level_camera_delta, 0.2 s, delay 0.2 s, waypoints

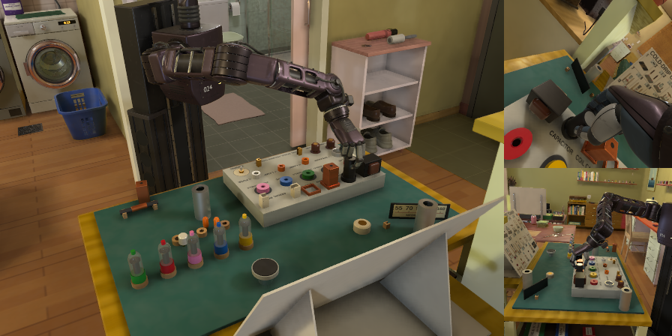R 240 533 972, -2 100 -2, 53 -1 -85, 23, tips 15 21 104, 16 57 105, 2 56 105, -9 36 47, -19 35 43. Base. Camera 640, -2 49 87, 100 4 0

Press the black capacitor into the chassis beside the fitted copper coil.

R498520500500500501485t502535484i502480494m502483492r501500500l501500500 B500500500
